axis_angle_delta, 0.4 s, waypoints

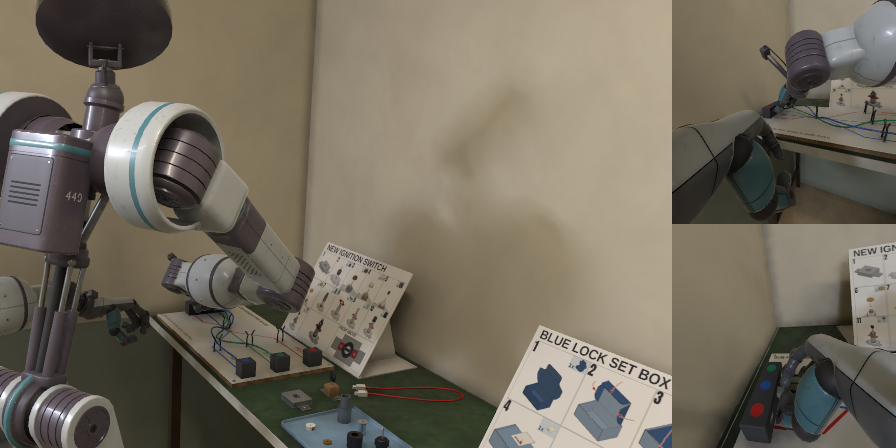R 745 212 833, 46 43 -78, 76 -65 8, 0, tips 22 44 132, 31 71 136, 9 56 79. L 466 248 811, 27 -50 -82, -96 -10 -26, 10, tips 24 -37 134, 26 -79 136, 9 -54 93. Base. Camera -975 -981 1481, 90 41 -17, 42 -91 6

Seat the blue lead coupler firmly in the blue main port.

right position: 0.0 0.6 -0.1; rotation: -0.47 -0.10 -0.88 3.7; thumb: 0.6 1.7 -0.9; index: 0.0 -1.6 -1.0; middle: 0.0 -0.1 0.1
left position: 0.1 0.1 0.0; rotation: 0.98 -0.21 -0.06 0.4; gripper: 1.0; thumb: -0.1 0.0 0.0; index: 0.0 0.1 -0.1; middle: 0.0 0.0 0.0
